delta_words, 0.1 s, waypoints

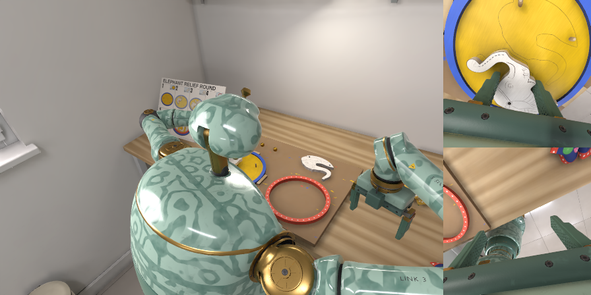R 312 601 463, 0 100 0, 57 0 -82, 110. L -63 740 928, 0 100 0, -34 0 -94, 57. Base. Camera 1597, -8 58 81, 99 13 0

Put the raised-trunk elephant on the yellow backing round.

R right 0 L down 6 tipaway 0 close 5 B500500500
